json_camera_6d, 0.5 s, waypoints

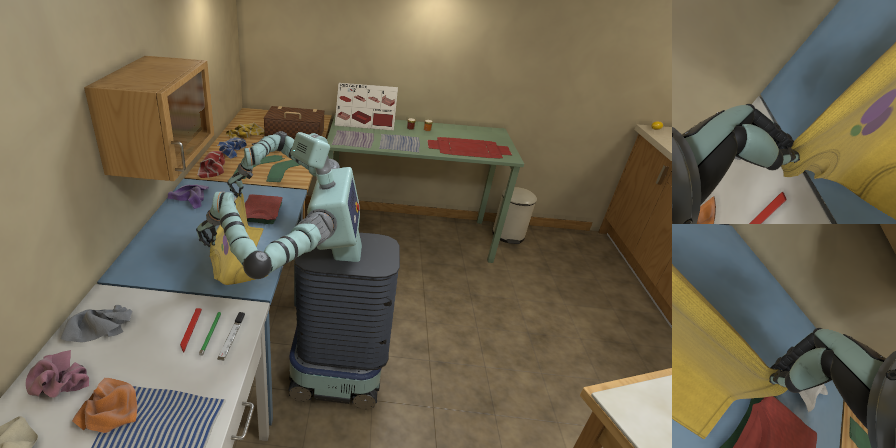R -437 -129 2112, 9 84 53, -99 2 13, 0, tips 12 31 104, 18 40 105, 3 39 105. L -475 70 1791, 9 85 53, 99 -2 -13, 0, tips 12 -28 105, 18 -40 105, 3 -41 106. Base. Camera 1227, 5 -84 -54
{"right": {"position": [-0.437, -0.129, 2.112], "rotation": [-0.099, 0.535, -0.839, -0.991, 0.023, 0.132], "gripper": 0.000, "thumb": [0.012, 0.031, 0.104], "index": [0.018, 0.040, 0.105], "middle": [0.003, 0.039, 0.105]}, "left": {"position": [-0.475, 0.070, 1.791], "rotation": [0.102, -0.532, 0.840, 0.991, -0.022, -0.135], "gripper": 0.000, "thumb": [0.012, -0.028, 0.105], "index": [0.018, -0.040, 0.105], "middle": [0.003, -0.041, 0.106]}, "base": [0.000, 0.000, 0.000]}

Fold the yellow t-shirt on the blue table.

{"right": {"position": [-0.460, -0.123, 2.119], "rotation": [-0.100, 0.534, -0.840, -0.991, 0.018, 0.129], "gripper": 0.000, "thumb": [0.018, 0.068, 0.082], "index": [0.014, 0.016, 0.090], "middle": [0.005, 0.027, 0.097]}, "left": {"position": [-0.498, 0.076, 1.799], "rotation": [0.103, -0.532, 0.840, 0.991, -0.022, -0.135], "gripper": 0.001, "thumb": [0.018, -0.068, 0.082], "index": [0.014, -0.015, 0.089], "middle": [0.005, -0.026, 0.097]}, "base": [0.000, 0.000, 0.000]}
